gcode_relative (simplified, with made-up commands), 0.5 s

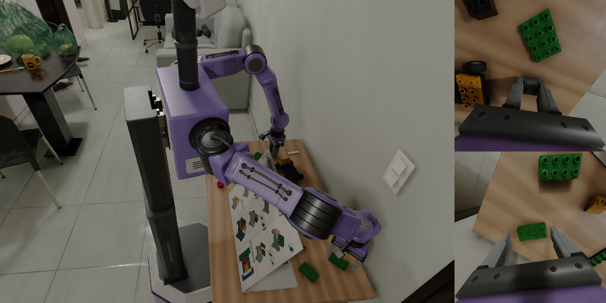R 468 -464 46, 0 0 -100, -52 86 0, 80. L 496 148 19, 0 0 -100, 4 100 0, 30. Base. Camera -88 -759 934, 25 71 -66, 95 -31 3

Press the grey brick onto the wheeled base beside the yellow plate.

T2 G91 G1 X3.1 Y-26.1 Z50.7 A0.0 B-0.1 C-18.2 S18.4
